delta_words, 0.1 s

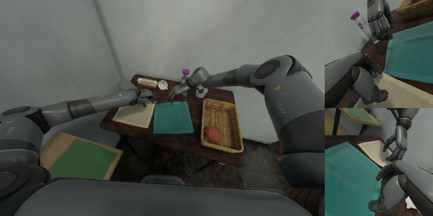R 105 560 493, -2 100 -1, -100 -2 -3, 55, tips 17 11 124, 27 82 125, 6 82 125, -16 82 121. L -95 570 473, 1 100 0, -72 1 -69, 43, tips 16 -17 123, 26 -76 125, 6 -77 125, -15 -77 121. Base. Head 3 53. Camera 1357, 0 80 60, 100 0 0

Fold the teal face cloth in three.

R right 5 down 4 away 3 ccw 1 close 1t500500500i500500500m500500500r500499500 L right 40 down 3 near 31 cw 8 tipright 1 open 3t500502500i500499500m500498500r500499500
